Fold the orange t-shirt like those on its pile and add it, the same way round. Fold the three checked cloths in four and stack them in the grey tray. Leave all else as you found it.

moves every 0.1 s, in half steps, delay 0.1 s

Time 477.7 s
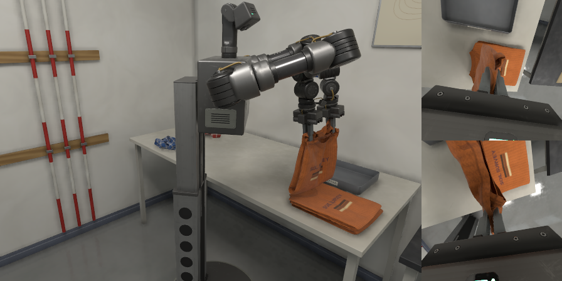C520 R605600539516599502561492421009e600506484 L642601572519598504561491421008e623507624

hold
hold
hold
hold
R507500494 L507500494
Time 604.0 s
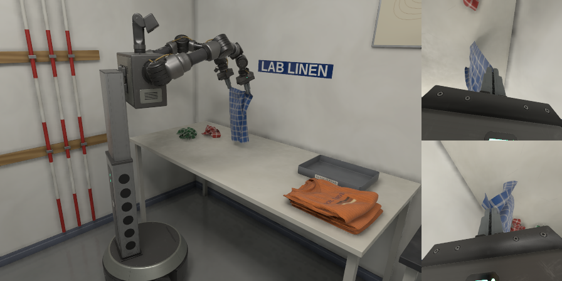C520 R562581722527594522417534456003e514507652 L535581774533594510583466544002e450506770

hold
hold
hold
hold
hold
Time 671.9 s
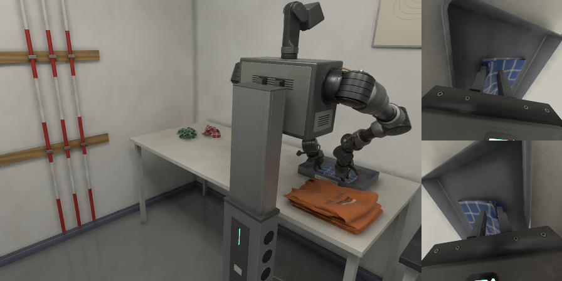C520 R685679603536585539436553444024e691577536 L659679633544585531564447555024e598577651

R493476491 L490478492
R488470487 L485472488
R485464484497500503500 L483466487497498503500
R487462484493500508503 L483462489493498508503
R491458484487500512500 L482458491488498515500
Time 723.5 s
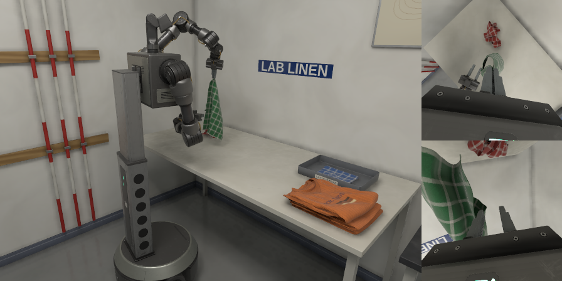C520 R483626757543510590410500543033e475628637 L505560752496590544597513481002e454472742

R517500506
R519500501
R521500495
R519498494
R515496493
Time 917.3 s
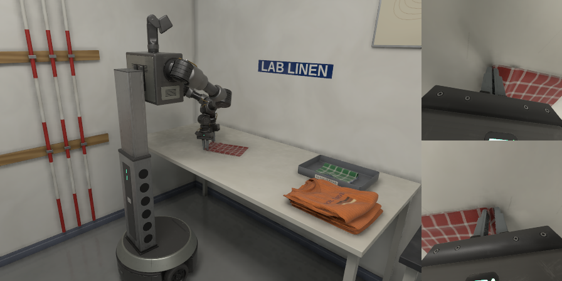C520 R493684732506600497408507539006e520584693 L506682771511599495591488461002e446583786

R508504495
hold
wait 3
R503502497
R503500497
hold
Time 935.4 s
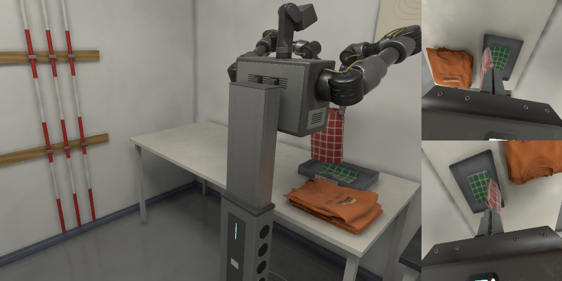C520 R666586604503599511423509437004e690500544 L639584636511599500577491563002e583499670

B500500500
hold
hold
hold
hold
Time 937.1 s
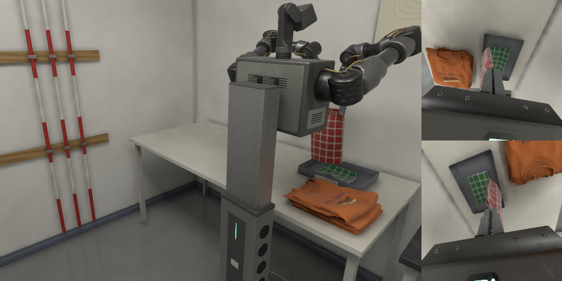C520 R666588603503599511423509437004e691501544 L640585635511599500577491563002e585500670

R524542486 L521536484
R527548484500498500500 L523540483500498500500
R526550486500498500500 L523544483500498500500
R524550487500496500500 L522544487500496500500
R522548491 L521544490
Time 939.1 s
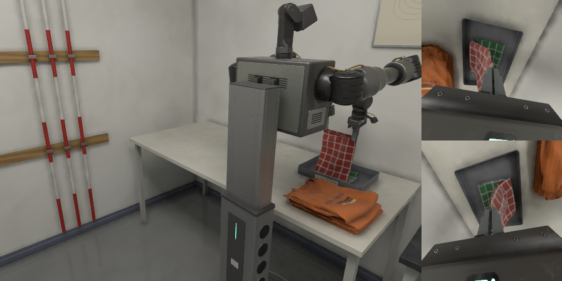C520 R691624610506599514425513435004e698527546 L664619641515599503575487564002e603525663

R542530537507500494500 L543530539507500494500
R542534537507500494500 L544534537507500492500
R541536539507500494500 L543538539507498492500
R540538536507500492500e482530525 L544540537505500493500
R538542535507498492500 L542542537507500492500e520530480
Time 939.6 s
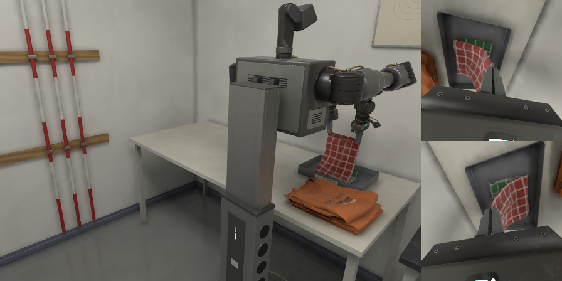C520 R702632619510598518425520436004e694535552 L676627651520598508574480564002e608533658

R539542533507498492500 L540542536507500492500
R538542535507500492500 L540540536507500492500
R538544531508500490500 L538546535507500492500
R532540529507500492500 L535542532507500492500
R529536526507500492500 L531536526507500492500
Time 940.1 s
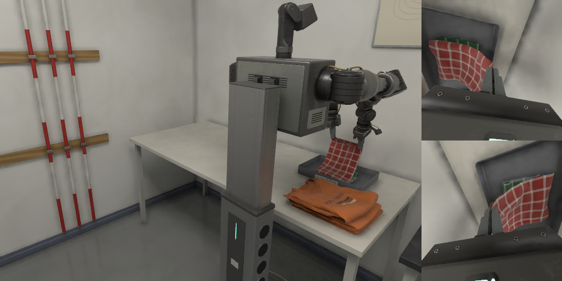C520 R711643627516596523427527437004e690544558 L685638659525596512573473562002e613543652

R521526518 L521526518
R513516511 L513516511503498497500
R505506504 L507506505
R499502502501500498500 L501502503
R500500500 L500500500501500498500
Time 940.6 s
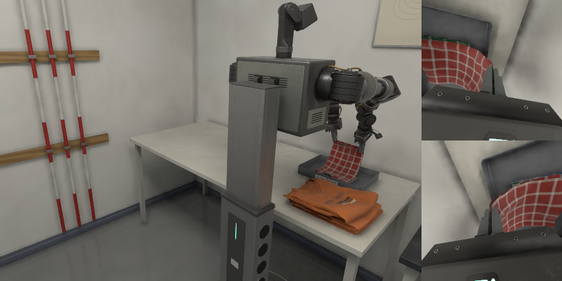C520 R714647630518595525428530438004e687549560 L689642662527595515572469562002e614547649

hold
L500500500
hold
hold
R501496503 L499498502
R501494504 L501494504
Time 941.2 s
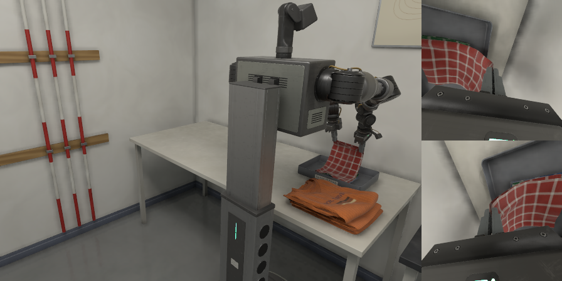C520 R714647630519595525428531438004e687549560 L689642662528595515572469562002e614547650

R502490507503500499500 L502492507501500498500
R502490507503500497500 L502490507
R501496503 L497496503503500497500
R492506497501500496500 L491502495
R484520486 L479516482
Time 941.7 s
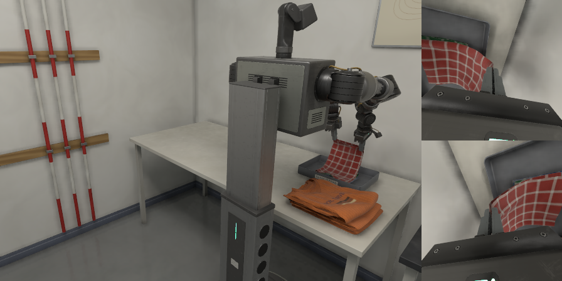C520 R714645631520594526428532438004e687548560 L689640663529594516572467562002e613546651

R474528478503500499500 L470526472501500498500
R471532474503500499500e522526470 L463532467501500496500
R473532475503500497500e519526471 L465532468503500497500
R473532475503500497500 L465530468503500497500
R475528476504500495500 L467530469503500497500
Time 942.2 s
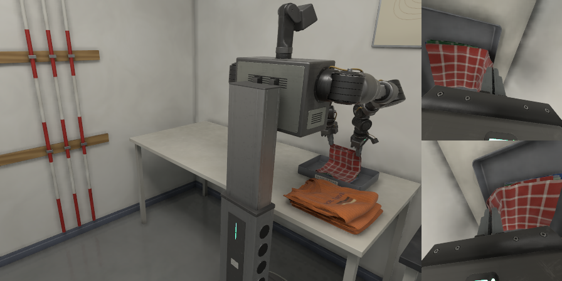C520 R708653626522593528429535439004e691553554 L681647656531593518571464561002e609548657

R474528473504500495500 L466530471503500497500e490512511
R473528475 L468532471503500497500e491512507
R475528476503500497500 L469532469504500495500e494516504
R475530474503500497500 L469534469504500495500
R475530474504500495500 L471534470504500495500
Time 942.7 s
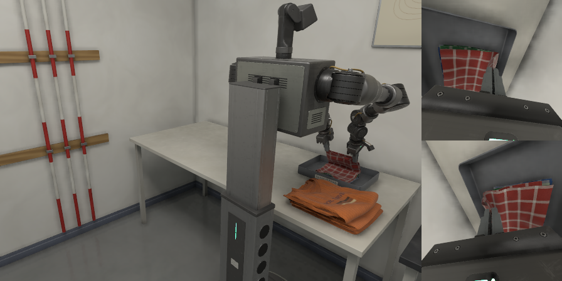C520 R702659620525592530430539440004e693556551 L674654650534592520570461560002e607551658

R475532476505500493500 L470534472504500495500
R476530478505500491500 L470534472507500494500
R475532476505500491500 L470536472507500494500e487544502
R477532477507500494500 L472536473507500494500e485548499
R479532477505500493500 L473536475507498494500
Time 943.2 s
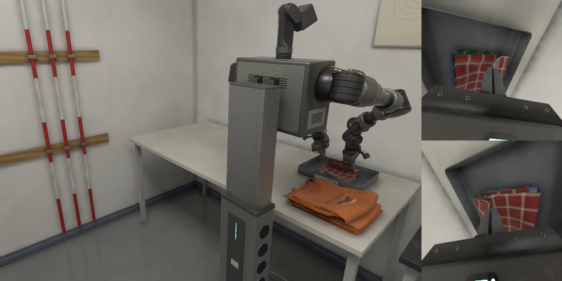C520 R697666615530589534432545442004e694562548 L667662643538589524568455558002e605558659

R480530480505500493500e499538480 L477534477507500494500
R481526482505500493500e499538480 L480530480506500496500
R486518486 L487520484505500498500
R492510493503500497500 L489512490
L495506496
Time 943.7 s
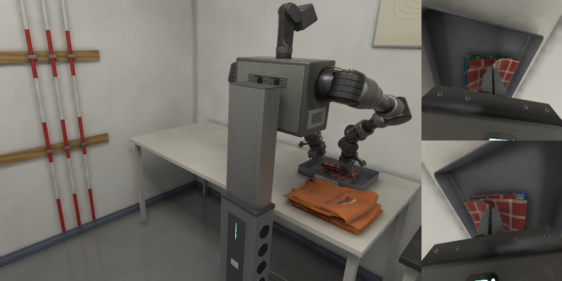C520 R692672611534587536434549443004e694569544 L662669639541587528566450556002e603566657

hold
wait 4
R500500500
hold
hold
hold
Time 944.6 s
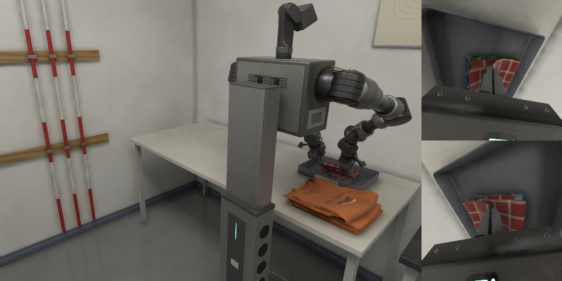C520 R692673611534586537434550443004e693570544 L661670639541587528566450556002e603567657

R499500497 L499500497
R497500497 L498502495501500498500
R494502493 L495504492
R493504491501500498500 L491506490
R490506488 L489510490501500498500
R490508488 L488514487
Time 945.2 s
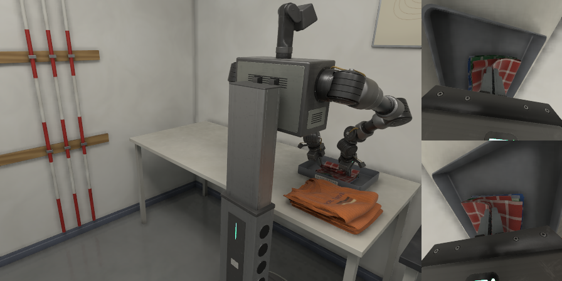C520 R691673609535586537435550443004e694570543 L660670637542586529566450556002e603568657

R488508487503500499500 L488516487503500499500
R489508490503500497500 L490516488503500497500e496522492
R491508490 L491516490e490524498
R493508491 L493514491e485528501
R494506493501500498500 L496510494501500498500
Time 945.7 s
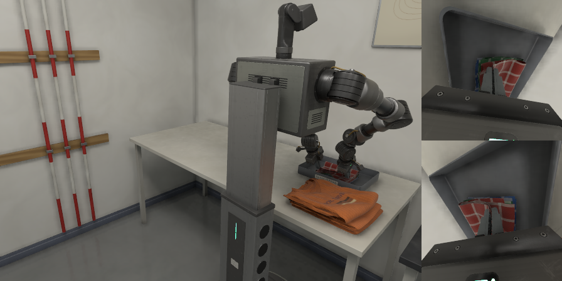C520 R688675606536585538435552444004e694572542 L658675634543585530565448555002e601573656

R497504497 L497508497
hold
hold
hold
R502500501500500500509 L502498501500500500510
R503500503500500500510 L501498503500500500507
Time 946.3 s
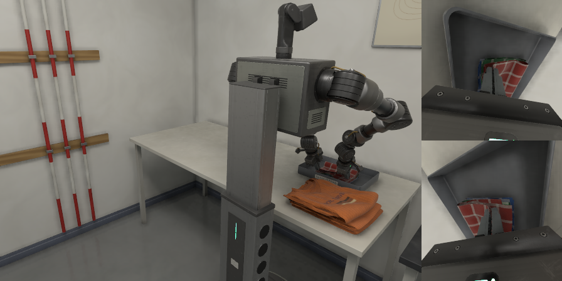C520 R688676606537585538436553444004e693573541 L657676634544585530564447555002e601574656

R504498506500500500506 L505498504
R506496507500500500512 L506498507500500500516
R508494507 L508496507
R508492507500500500519 L506494507500500500516
R505490504 L503492503
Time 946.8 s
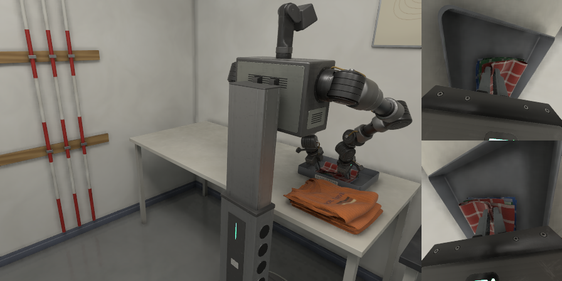C520 R689675607536585538436553444018e693572542 L659675635544585530564447555008e601574656

R502488501 L502490501
R496486494 L499488497
R491480490 L495486496
R486476486 L491484495
R483472483e510482495 L490482492
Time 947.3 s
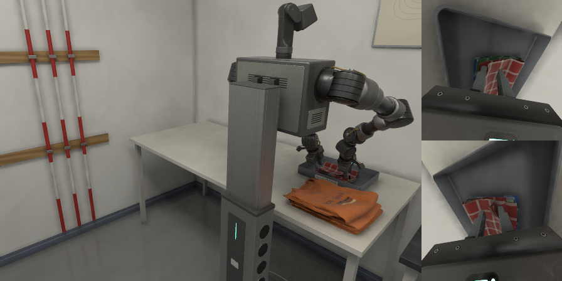C520 R689672607536585538436553444029e694571541 L659673635544585530564447555024e601573657

R482472480e510480497 L488478491
R482468480500500500503 L488476491500500500505
R483466481496500505500 L488472493496500505500
R483462481490500509507 L486470493491498512510
R489460479484502515500 L481462495487498517500
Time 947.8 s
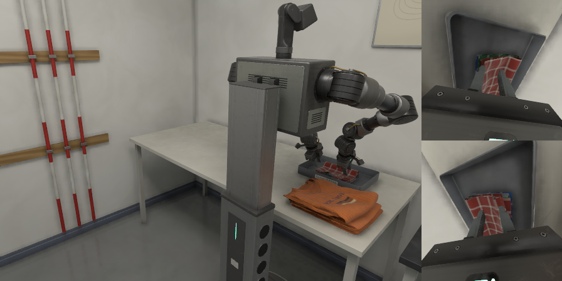C520 R685664602535586537435551444036e698565539 L656667633542586529565449556034e600569659

R489456477483502517505 L478456496487500519506e502458518
R491450473482500519500 L477446500484500520500e500446523
R491444471483500517505 L474440501484500520505
R494440470480500518500 L471432502484500520500
R496438471481502517503 L469428504484500520504
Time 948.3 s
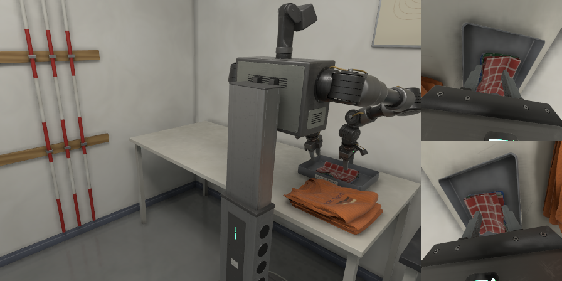C520 R682653596523594526429534439046e701554538 L650655633529594518571466561045e599558665

R497440473483500517500 L472430507487500519500
R498446476486500514500 L476438506487498517500
R501460481490500511500e507462492 L483454505491500512500
R500474489493500506500e503474499 L489470502493500508500
Re499486504 L494484500
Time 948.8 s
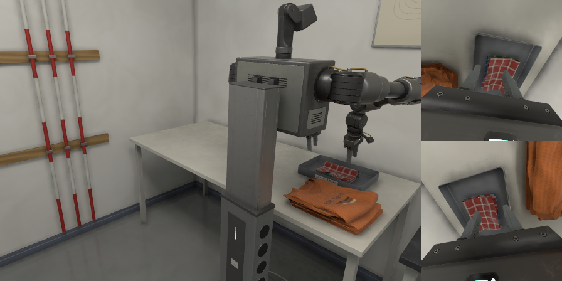C520 R682641591512598516426520436049e703546535 L645642634517598510574480564049e597549669

R498496499
hold
hold
hold
R504504506 L508504503
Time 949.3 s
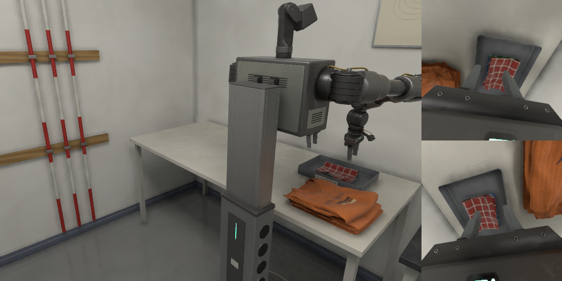C520 R682640591511598514426518436049e704544536 L644640634516598508575483564049e597547670

R508508518502500501494 L519508507501500498495
R517516536 L538518512499500497500
R524524551504500501487 L554526515499500496488
R530532564506500502500 L570532519498500495500
R535538568508498501494 L577536522498502493493e525522473
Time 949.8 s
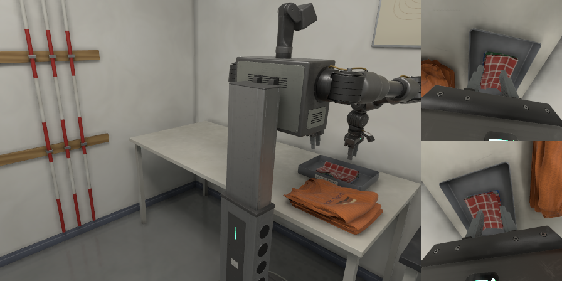C520 R686644599510598516425518436036e702547539 L654644637518598508574482564037e599551667

R534538570508498501500 L577538522498502493500e526522471
R532540565508498501493 L572538520499502491493e526524469
R529538562508500501500 L568536518499502491500
R528538557508500501493 L561538518499502491493
R526538552509498499500 L556538516499502491500
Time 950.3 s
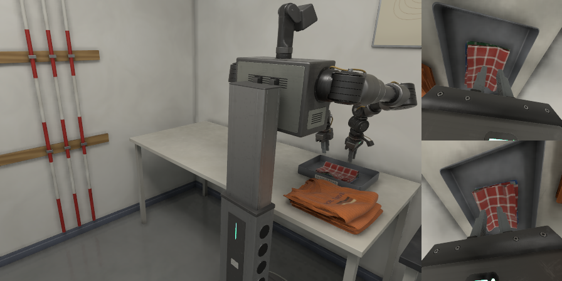C520 R694654614509597522426521436016e696555547 L671653641523597506574479563016e605557659

R524538545509498499494 L551538519499500491494
R522538538508498501500 L543538516499500491500
R522538534508500501497 L538538514498502493497
R519538528508500501500 L529538513498502493500
R516538521507500498495 L525538513498502493495
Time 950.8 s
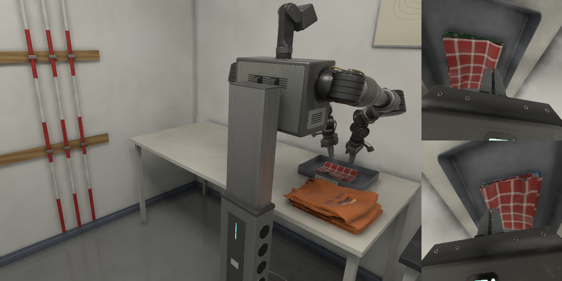C520 R699663624508596528426525437004e691563551 L681662645529596504574475563003e608565652

R515540516505498498500 L519540513500500494500
R512540513503498497500 L517540513502500494500
R513538511503500497500 L513538511504500495500
R509536510503500497500 L509536510
R506532507503500497500 L507532505503500497500
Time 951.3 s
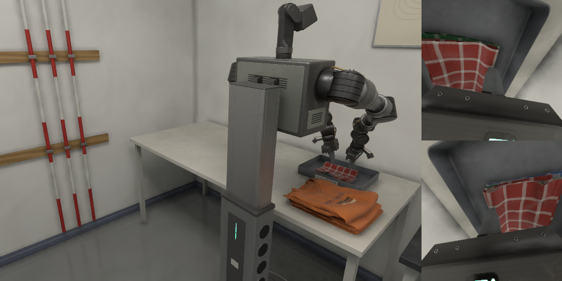C520 R702672627510595531427528437000e685571555 L685672648532594505573472562000e610572645

R503530503 L503530503
R504526501 L503526503
R504524501 L503524503
R503520503 L504522501
R501520503 L503518499
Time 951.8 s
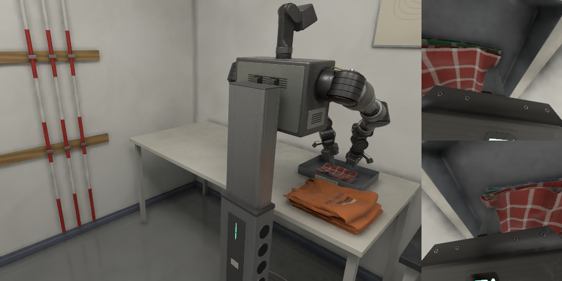C520 R703678628510594532428529437000e680576557 L686678648533594506573471562000e611578638

R502516501 L499516502
R499512502 L499512502
R500510500 L499510502
R500512500 L500508500
hold
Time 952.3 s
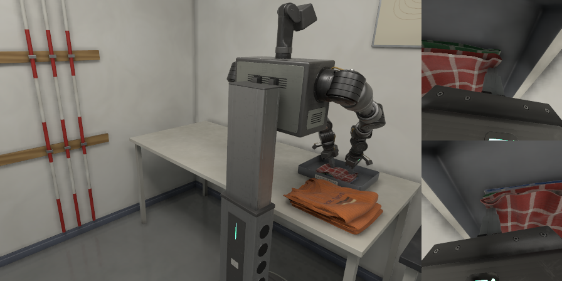C520 R703680628510594532428529437000e678578558 L686680649534594506573470562000e612580634

hold
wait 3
R503506499 L500504500
R503504499 L500502500
R503496499 L500496500
R500488500 L498486499
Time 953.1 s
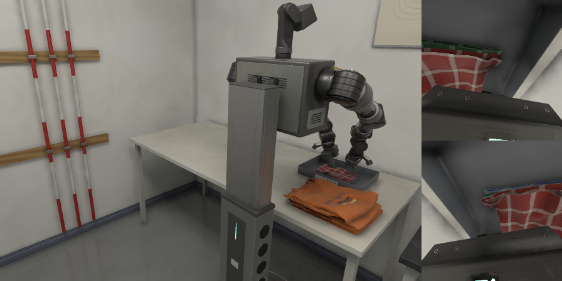C520 R703680628510594532428529437000e678578558 L686680648533594506573470562000e612580634

R499478497 L498476499
R497468497500502500510e529468489 L496466499500500500510
R498460495500502500507e531460490 L495458496500500500507
R494456493497500501514e529458491 L491454497499500502516
R493450485496500501500 L482448496498498506500
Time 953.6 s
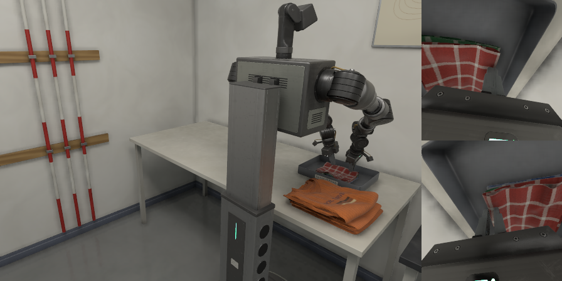C520 R703673627511594532427529438010e683573556 L685673648533594506573470562004e610575643

R490442475493500502523 L472444496499498508523e491448548
R488438464491502501500 L459438496499498508500
R484434456491502501514 L449436494501498509521
R480434450491502501500 L443436492501498509500
R480434450491500501513 L441436491500500511514
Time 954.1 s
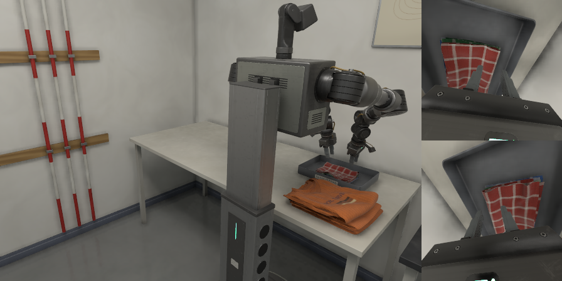C520 R699658619511596526426525437039e694559548 L675658647527596507573475563039e605561658

R480440450491500501500 L441440491499500508500
R480446450491500501514 L445444488499500508514
R477448447491502501500 L443448486499498508500
R476448444493502502515e522454470 L442448483499498508514e481458527
R474450442493502502500 L438450484500498506500e480456527
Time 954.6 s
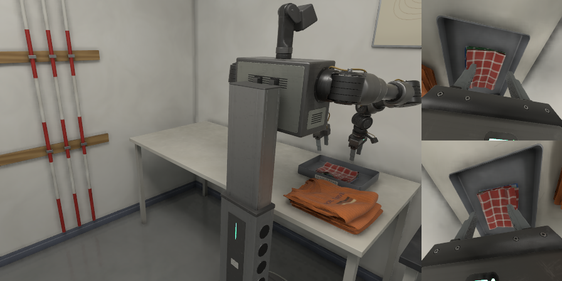C520 R694645607510598520426521436080e701548540 L662644644521597507574479564080e599551667

R473450439493500502514 L437450481500500506514e478458526
R472452437493500502500 L435452480499500508500
R472454437494500500510 L435454478499500508511
R473460441494500500500 L438460477499500508500
R476466449494500500504 L446468480500500506503e490466509
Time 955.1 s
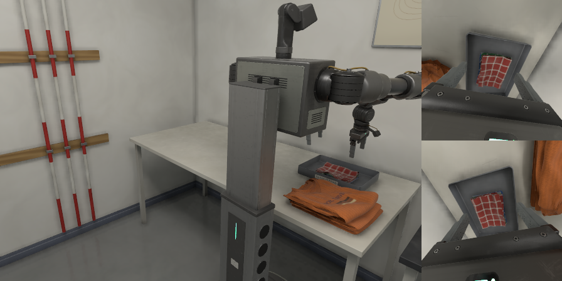C520 R688633592510598515426518436104e705539532 L647633640517598507575482564105e594543672

R482476462495500502500 L459478485e493472506
R488486474 L474486490e497478503
R494494487497502501500 L487494495499498502500e499490504
Le501496498
hold
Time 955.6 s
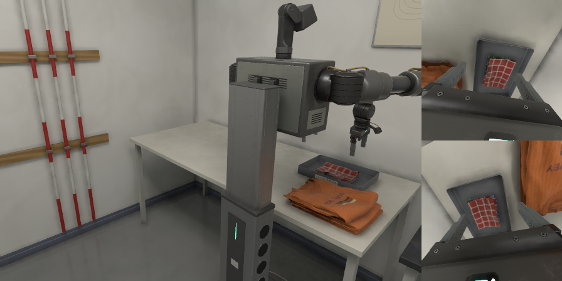C520 R685630587510599513425516436108e706537530 L641630638515599508575484565108e593538673

hold
hold
hold
hold
hold
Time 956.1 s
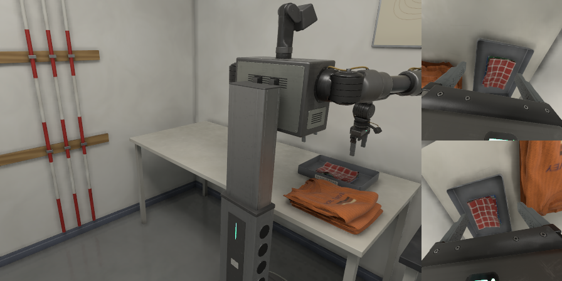C520 R685630587510599513425516436108e706537530 L641630638514599507575484565108e593538673

hold
hold
hold
hold
hold
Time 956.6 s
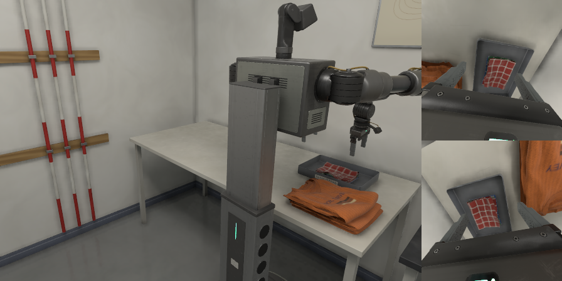C520 R685630587510599513425516436108e706537530 L641630638514599507575484565108e593538673

done
